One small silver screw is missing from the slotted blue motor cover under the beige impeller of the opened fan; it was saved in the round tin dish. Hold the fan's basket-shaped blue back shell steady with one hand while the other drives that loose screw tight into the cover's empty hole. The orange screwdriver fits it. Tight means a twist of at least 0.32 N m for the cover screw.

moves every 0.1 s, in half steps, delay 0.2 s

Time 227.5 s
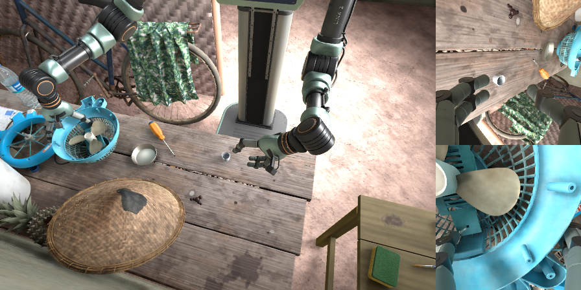C558 R358683382486599497412486455126t500425645i512574647m488574646e415621447 L516671343432571519432429520050t500534646i512467646m488467647e578645407

R502498500
hold
hold
hold
hold
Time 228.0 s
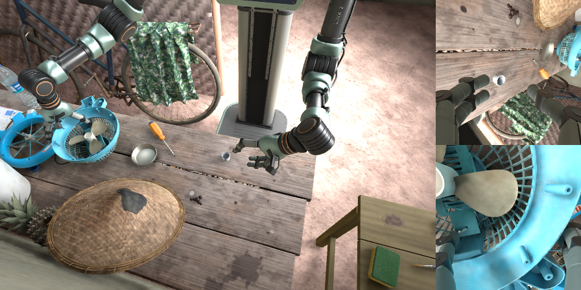C558 R358683381486599497412486455126t500425645i512574647m488574646e415620446 L516671343432571519432429520050t500534646i512467646m488467647e578645407

R503494504
R505490503
R504482499497500507500
R503474493492496514500
R501472486489488518500
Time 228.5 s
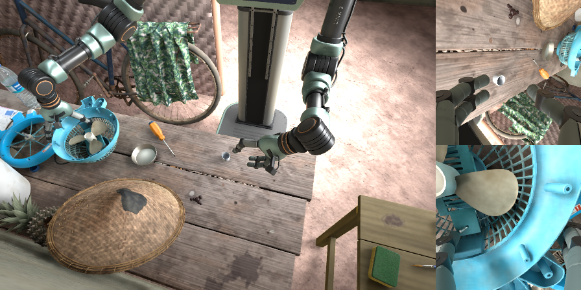C558 R358682382486599497412486455126t500425645i512574647m488574646e415621447 L516671343432571519432429520050t500534646i512467646m488467647e578645407

R500476480487480521500
R500482478487476521500
R502486479487476519500
R505490485489476516500
R508496488490478512500
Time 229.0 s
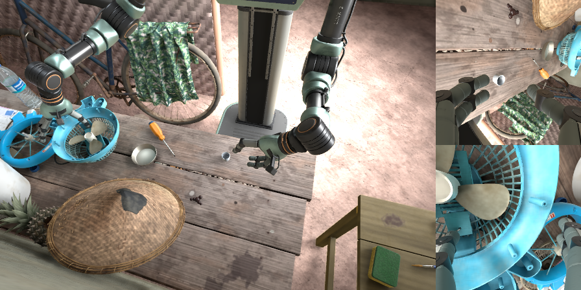C558 R358677376471594484423467445126t500425645i512574647m488574646e415622455 L516671343432571519432429520050t500534646i512467646m488467647e578645407

R507500493493486507500
R504502497
hold
hold
hold
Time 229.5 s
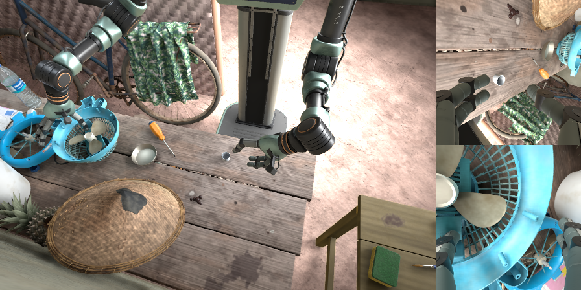C558 R358677374466590474434458438126t500425645i512574647m488574646e416623459 L516671343432571519432429520050t500534646i512467646m488467647e578645407

R500498502
R500500502
hold
R502500500
hold
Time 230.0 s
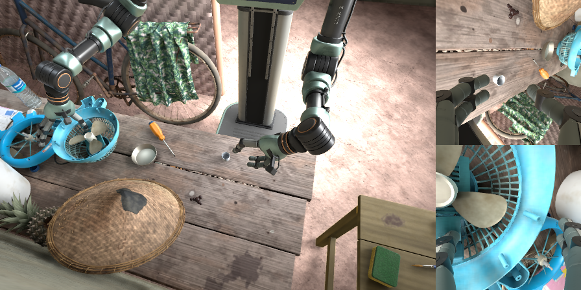C558 R358677374466591474434458438126t500425645i512574647m488574646e416623459 L516671343432571519432429520050t500534646i512467646m488467647e578645407

hold
hold
R502498502
hold
hold
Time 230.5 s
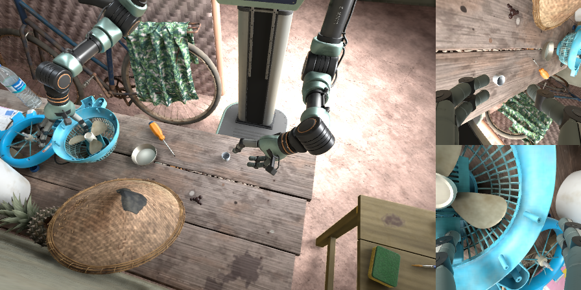C558 R358677374466591474434458438126t500425645i512574647m488574646e416623459 L516671343432571519432429520050t500534646i512467646m488467647e578645407

hold
R504498499
R504498499500500500500
hold
hold
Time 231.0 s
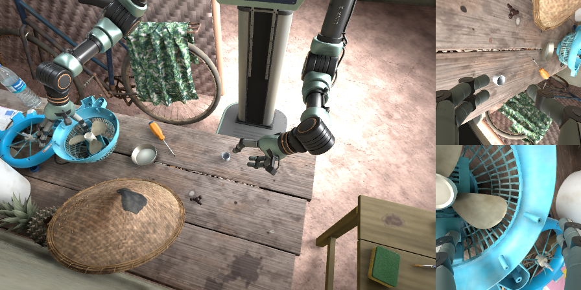C558 R358677373467591474433458438126t500425645i512574647m488574646e416623459 L516671343432571519432429520050t500534646i512467646m488467647e578645407

hold
R500498500
hold
hold
Rt500501501
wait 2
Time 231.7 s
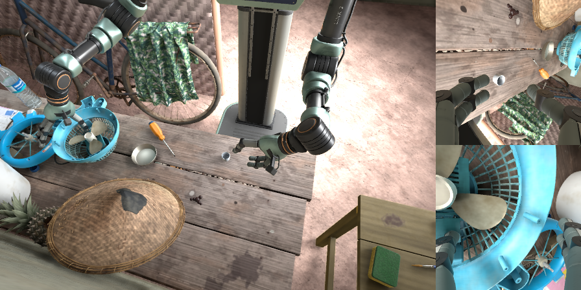C558 R358677373467591474433458438126t500424645i512574647m488574646e416623458 L516671343432571519432429520050t500534646i512467646m488467647e578645407

hold
R500500500t500502500
hold
hold
R500498498t500502501
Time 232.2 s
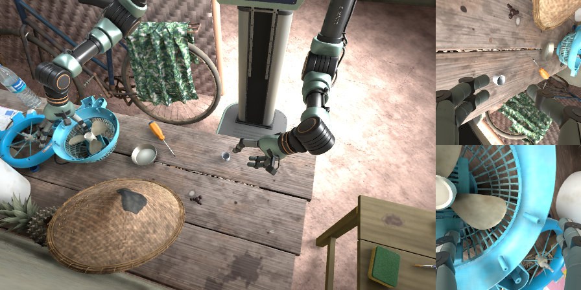C558 R358678373467591475433458438126t500424645i512574647m488574646e416623458 L516671343432571519432429520050t500534646i512467646m488467647e578645407

hold
hold
R502498502t500502501
hold
Rt500502501
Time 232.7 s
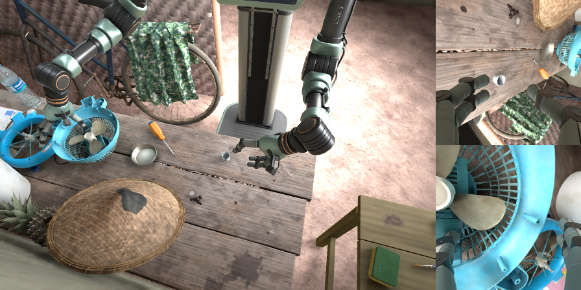C558 R358677373467591475433458438126t500425645i512574647m488574646e416624457 L516671343432571519432429520050t500534646i512467646m488467647e578645407

R500494502t500502501
R502492502
R503490504t500501500
R505490505t500499499
R505492505t500498499
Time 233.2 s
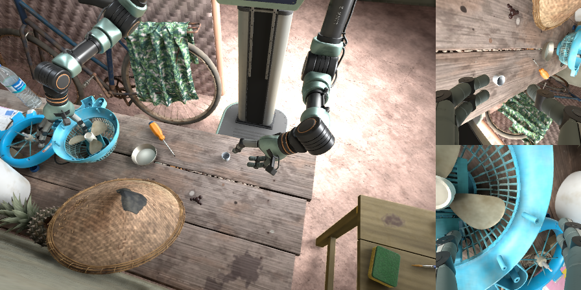C558 R358677373467591474433458438126t500427646i512574647m488574646e416623458 L516671343432571519432429520050t500534646i512467646m488467647e578645407

R507496505
R505500503
hold
hold
hold
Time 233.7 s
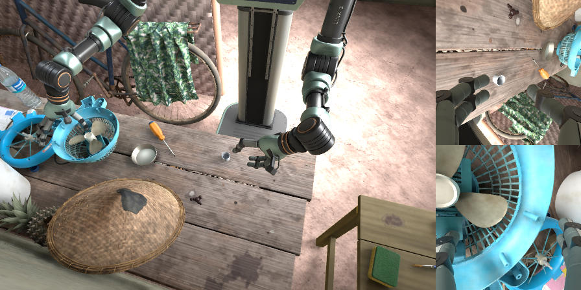C558 R359676374466591474433458438126t500425645i512574647m488574646e416623459 L516671343432571519432429520050t500534646i512467646m488467647e578645407

R502498502
hold
R500500502
hold
R502498500
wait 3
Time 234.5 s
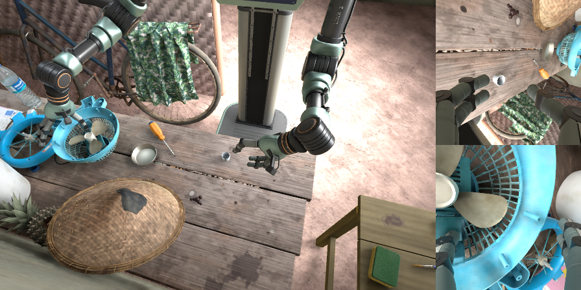C558 R358677374466591474433458438126t500425645i512574647m488574646e416623459 L516671343432571519432429520050t500534646i512467646m488467647e578645407

hold
R502498502
hold
hold
hold
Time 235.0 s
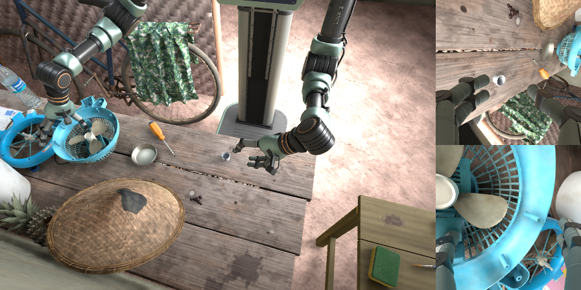C558 R358677374466591474433458438126t500425645i512574647m488574646e416623459 L516671343432571519432429520050t500534646i512467646m488467647e578645407

hold
hold
hold
hold
hold
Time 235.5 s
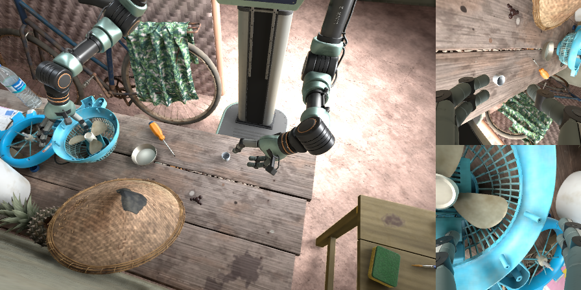C558 R358677374466591474433458438126t500425645i512574647m488574646e416623459 L516671343432571519432429520050t500534646i512467646m488467647e578645407

hold
hold
hold
hold
R500498502
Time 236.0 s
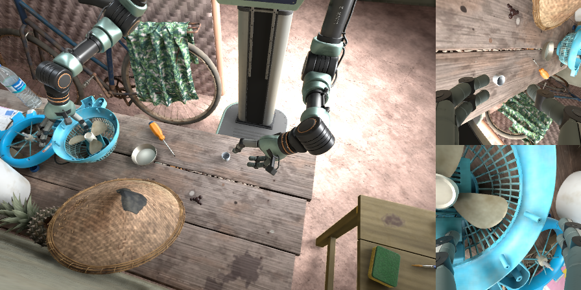C558 R358677374466591474433458438126t500425645i512574647m488574646e416623459 L516671343432571519432429520050t500534646i512467646m488467647e578645407

hold
R502498500
R502498500
hold
R502498502
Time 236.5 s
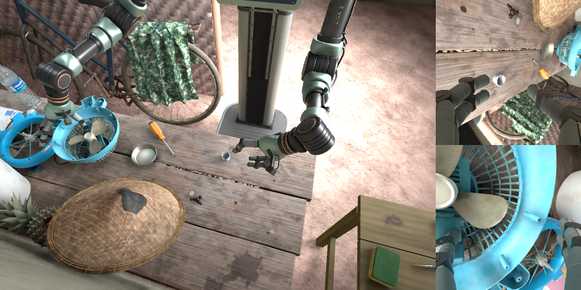C558 R358677374467591474433458438126t500425645i512574647m488574646e416623459 L516671343432571519432429520050t500534646i512467646m488467647e578645407

hold
hold
hold
hold
hold
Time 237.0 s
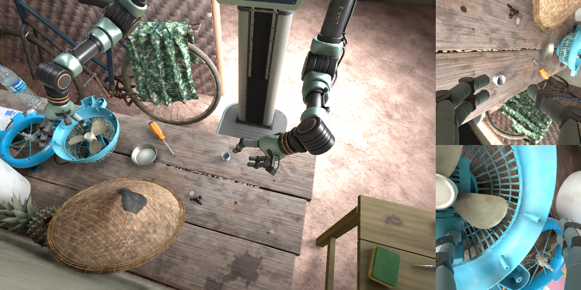C558 R358677374467591474433458438126t500425645i512574647m488574646e416623459 L516671343432571519432429520050t500534646i512467646m488467647e578645407

R503498504
hold
hold
hold
hold
hold
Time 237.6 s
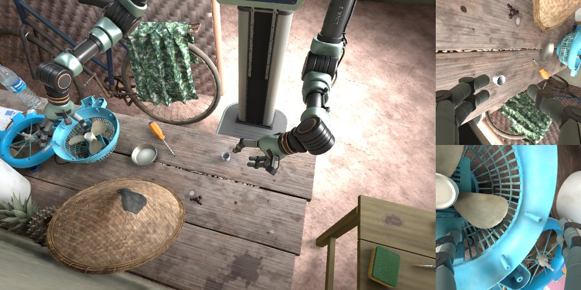C558 R358677374467591474433458438126t500425646i512574647m488574646e416623459 L516671343432571519432429520050t500534646i512467646m488467647e578645407

hold
R500498500
R500496500
R498496500500500500500
R494498501505506493500
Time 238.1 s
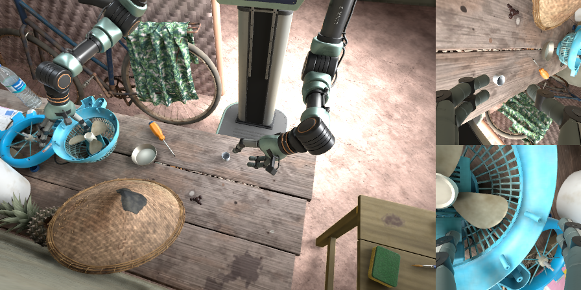C558 R358677374467591474433458438126t500425645i512574647m488574646e416623459 L516671343432571519432429520050t500534646i512467646m488467647e578645407

R489500504512512486500
R485502505517514481500
R485506507518514478500
R489510506518510478500
R492512503515506481500
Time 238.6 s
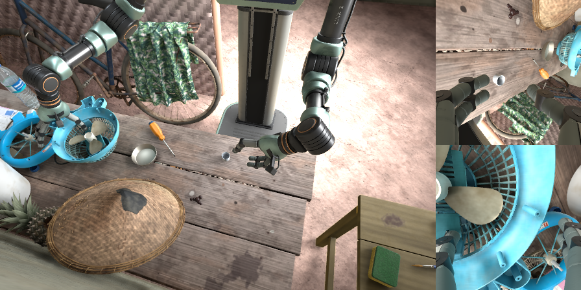C558 R355679375478597487423474442126t500425645i512574647m488574646e415621447 L516671343432571519432429520050t500534646i512467646m488467647e578645407

R498508502510502488500
hold
R502496502500500500500
hold
hold
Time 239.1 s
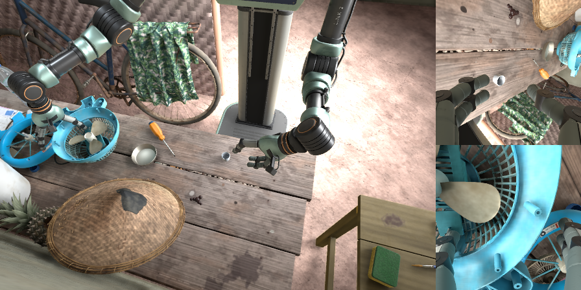C558 R354681375487599495420487442126t500425645i512574647m488574646e415617437 L516671343432571519432429520050t500534646i512467646m488467647e578645407

hold
R507486503492500512500
R513474504484500523500
R519470507481496528500
R523470502480492526500
R524476498482484522500
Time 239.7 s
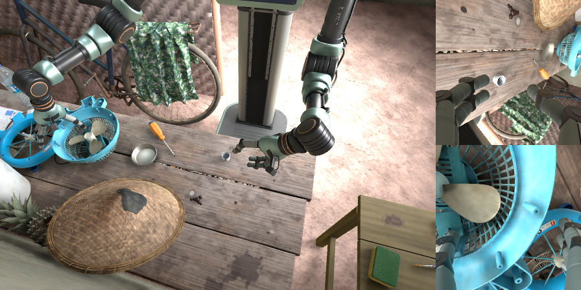C558 R355678375476596488422474443126t500425645i512574647m488574646e415621450 L516671343432571519432429520050t500534646i512467646m488467647e578645407

R521482494486474515500
R521488490491466508500
R520494488496464503500
R520498488500462500500
R518496489500462500500
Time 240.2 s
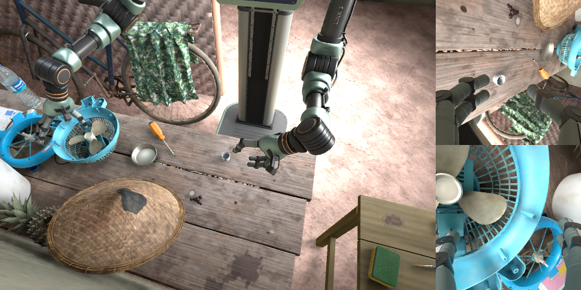C558 R361674373469590469442456431126t500425645i512574647m488574646e414621463 L516671343432571519432429520050t500534646i512467646m488467647e578645407

R519496491500462500500
R521498494500462500500
R522498496500462500500
R520498496500462498500
R519500494500466498500
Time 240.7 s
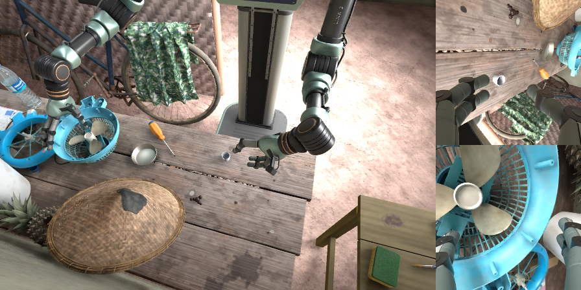C558 R366674370481590460470456415126t500425645i512574647m488574646e413620465 L516671343432571519432429520050t500534646i512467646m488467647e578645407

R519504494500472500500
R518506499500478500500
R512506500500484500500
R506504501500490500500
R504502501
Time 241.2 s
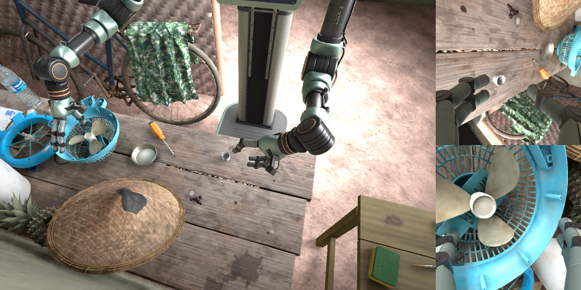C558 R370675369491590457489457411126t500425645i512574647m488574646e413620464 L516671343432571519432429520050t500534646i512467646m488467647e578645407

hold
hold
hold
R500498502
R500500502
R502500500
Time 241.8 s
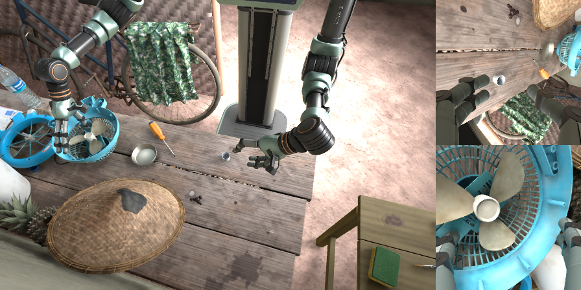C558 R370676369492590457492457410126t500425645i512574647m488574646e413620464 L516671343432571519432429520050t500534646i512467646m488467647e578645407

hold
R502498500
hold
hold
hold
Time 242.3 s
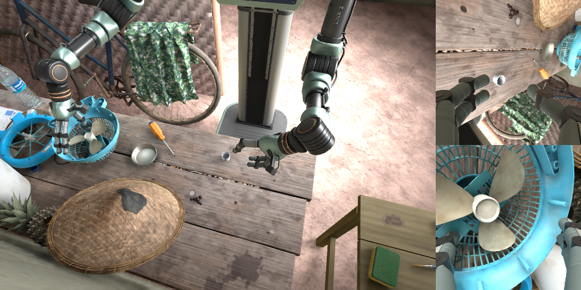C558 R370677369492590457492457410126t500425645i512574647m488574646e413620464 L516671343432571519432429520050t500534646i512467646m488467647e578645407

hold
R502498502
hold
hold
R502498500
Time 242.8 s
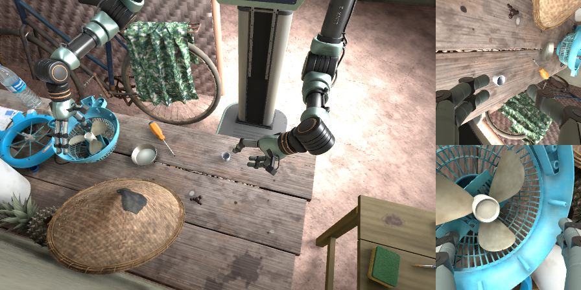C558 R370677369492590457492457410126t500425645i512574647m488574646e413620464 L516671343432571519432429520050t500534646i512467646m488467647e578645407

hold
hold
R502498502
hold
hold
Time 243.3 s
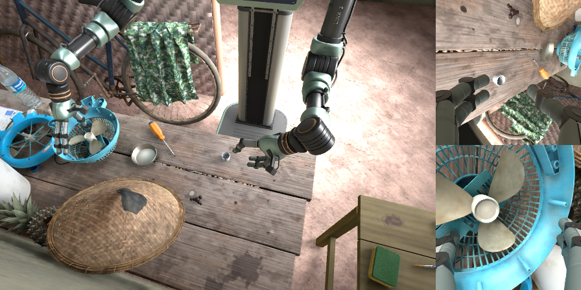C558 R370677369492590457492457410126t500425645i512574647m488574646e413621463 L516671343432571519432429520050t500534646i512467646m488467647e578645407

hold
hold
R502498502
hold
hold
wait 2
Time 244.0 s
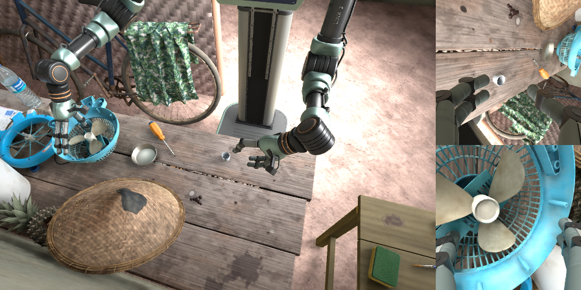C558 R370677369492590457492457410126t500425646i512574647m488574646e413621463 L516671343432571519432429520050t500534646i512467646m488467647e578645407

hold
hold
R502498500
hold
Rt500499499
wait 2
Rt500499500
hold
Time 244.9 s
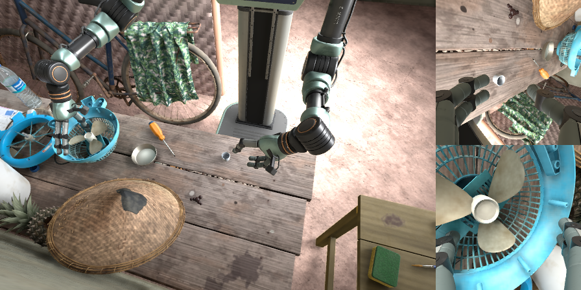C558 R370677368492590457492457410126t500425645i512574647m488574646e413621463 L516671343432571519432429520050t500534646i512467646m488467647e578645407

hold
hold
hold
Rt500500501
Rt500500501
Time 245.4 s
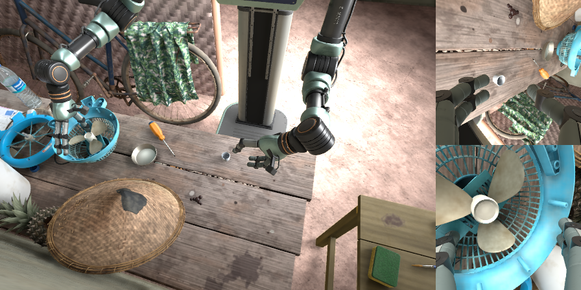C558 R370677368492590457492457410126t500425645i512574647m488574646e413621463 L516671343432571519432429520050t500534646i512467646m488467647e578645407

R502498500t500499500
Rt500499499
hold
Rt500500499
hold
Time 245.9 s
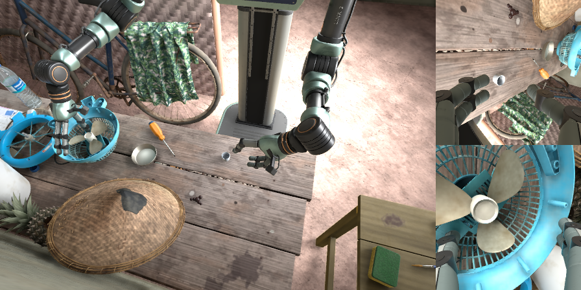C558 R370677368492590457492457410126t500425646i512574647m488574646e414621463 L516671343432571519432429520050t500534646i512467646m488467647e578645407

hold
hold
R502496502
hold
hold
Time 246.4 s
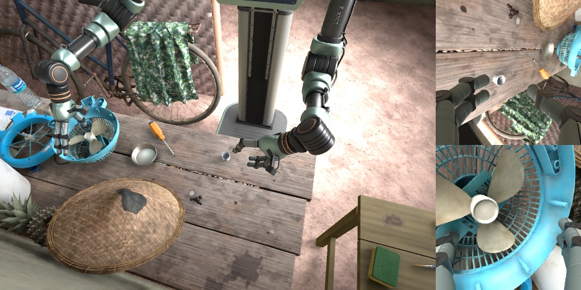C558 R370677368492590457492457410126t500425645i512574647m488574646e414621463 L516671343432571519432429520050t500534646i512467646m488467647e578645407

hold
R503496504
hold
hold
R500496502
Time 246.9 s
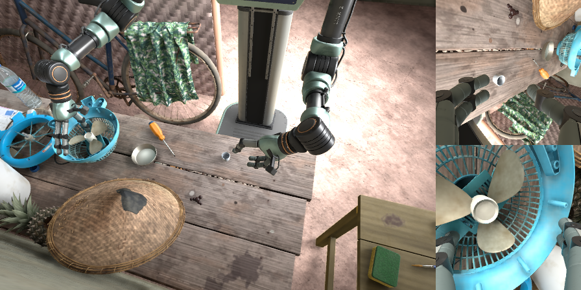C558 R370677368492590457492457410126t500425645i512574647m488574646e413621463 L516671343432571519432429520050t500534646i512467646m488467647e578645407

hold
hold
R502496502
hold
R502494502
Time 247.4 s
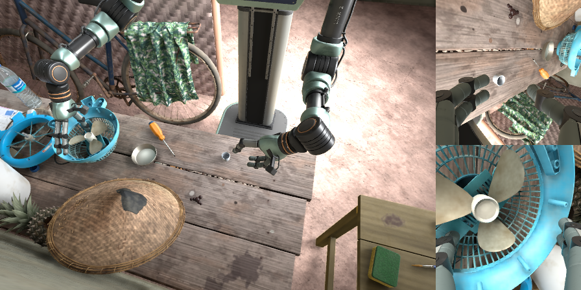C558 R370677369492590457492457410126t500425645i512574647m488574646e413621463 L516671343432571519432429520050t500534646i512467646m488467647e578645407

hold
hold
hold
R503496504
R503494506
R503496508
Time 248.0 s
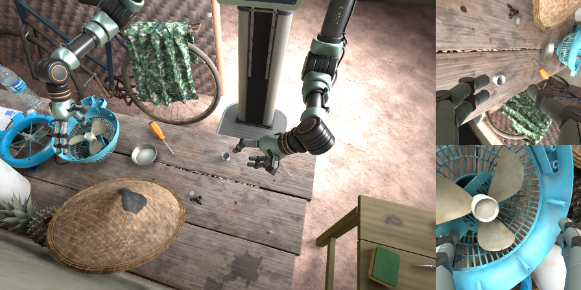C558 R370676369492590457492457410126t500425645i512574647m488574646e413620464 L516671343432571519432429520050t500534646i512467646m488467647e578645407

hold
hold
R502498502
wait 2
R502498500
hold
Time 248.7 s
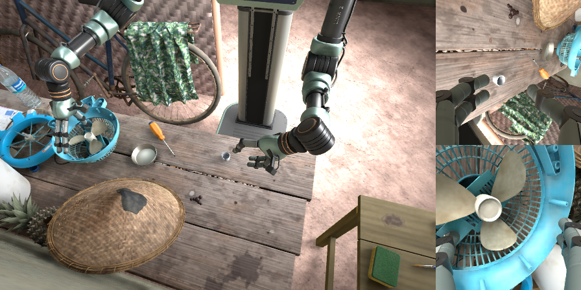C558 R370676370492590457492457410126t500425645i512574647m488574646e413620465 L516671343432571519432429520050t500534646i512467646m488467647e578645407

R502498500
hold
hold
hold
hold
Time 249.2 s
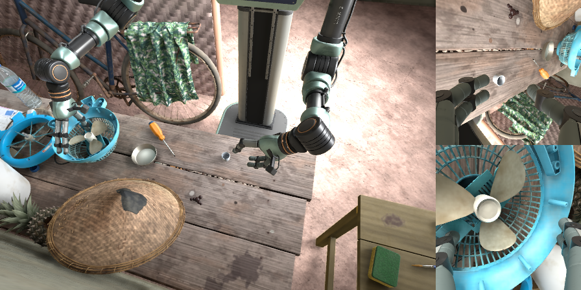C558 R370677369492590457492457410126t500425645i512574647m488574646e413620464 L516671343432571519432429520050t500534646i512467646m488467647e578645407

hold
hold
Rt500500501
hold
hold
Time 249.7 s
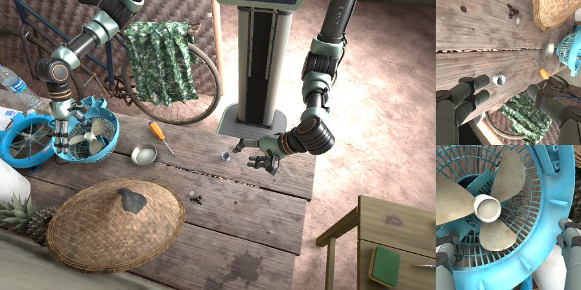C558 R370677369492590457492457410126t500425645i512574647m488574646e413620464 L516671343432571519432429520050t500534646i512467646m488467647e578645407

hold
hold
hold
Rt500499499
hold
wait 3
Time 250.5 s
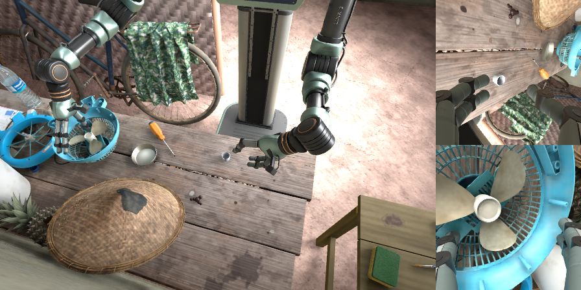C558 R370677369492590457492457410126t500425646i512574647m488574646e413620464 L516671343432571519432429520050t500534646i512467646m488467647e578645407

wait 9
Rt500499499
hold
hold
hold
hold
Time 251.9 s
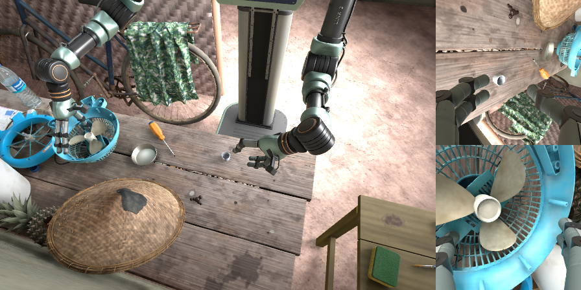C558 R370677369492590457492457410126t500425645i512574647m488574646e413620464 L516671343432571519432429520050t500534646i512467646m488467647e578645407

hold
hold
hold
Rt500500501
hold
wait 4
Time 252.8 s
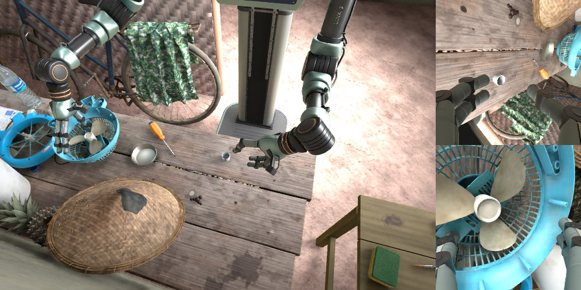C558 R370677369492590457492457410126t500425646i512574647m488574646e413620464 L516671343432571519432429520050t500534646i512467646m488467647e578645407

Rt500500499
hold
hold
hold
hold
Rt500499500
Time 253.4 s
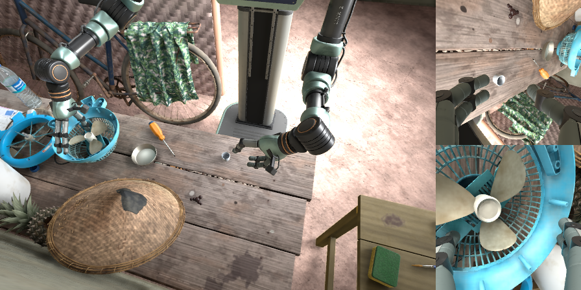C558 R370677369492590457492457410126t500425645i512574647m488574646e413620464 L516671343432571519432429520050t500534646i512467646m488467647e578645407

hold
hold
R502494502
R502492500498498500500
R510490498500488500500
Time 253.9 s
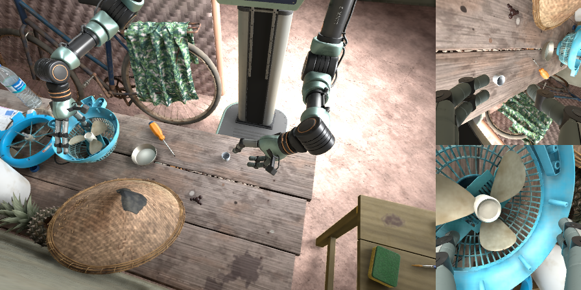C558 R370676369493590457492457410126t500425645i512574647m488574646e413620464 L516671343432571519432429520050t500534646i512467646m488467647e578645407

R517490495504474499500
R523494494506468501500
R525500491508468501500
R525504493509468503500
R521506494509470503500
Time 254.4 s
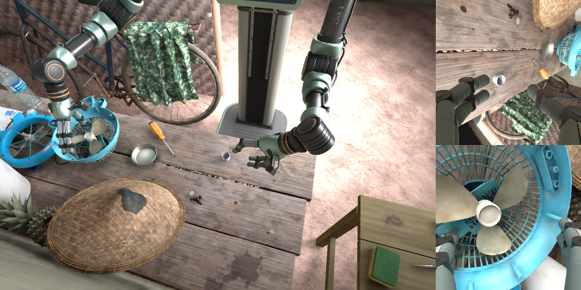C558 R374676368501592460511460409126t500424645i512574647m488574646e413621460 L516671343432571519432429520050t500534646i512467646m488467647e578645407

R518504497508478501500
R512502500506484501500
R508500501
hold
R502498502500500500500
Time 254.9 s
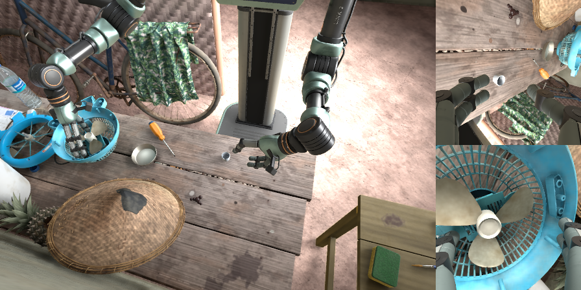C558 R378677367507594466529466410126t500424645i512574647m488574646e415622455 L516671343432571519432429520050t500534646i512467646m488467647e578645407

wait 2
R499496506
R496496511
R496498511
R499500508
R501500504
